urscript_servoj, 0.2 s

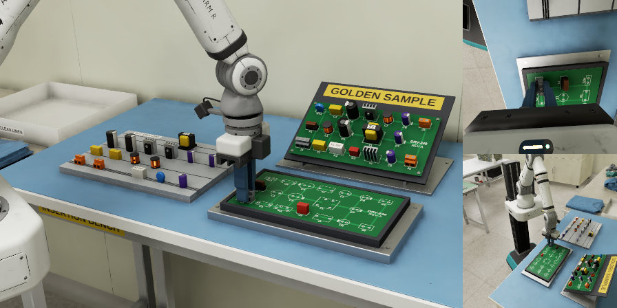R joints 10 38 114 0 28 -124, 535 -81 47, 0 0 -100, 92 40 0, 14. Torso joints 569. Base. Camera -53 -915 553, 51 76 -39, 82 -57 -5
servoj([0.1712, 0.6669, 1.9905, 0.0086, 0.4897, -2.1629])
rq_move(223)
set_torso([0.569])
set_base([0.000, 0.000, 0.0000])

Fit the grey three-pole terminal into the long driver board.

rq_move(190)
set_base([0.000, 0.000, 0.0001])
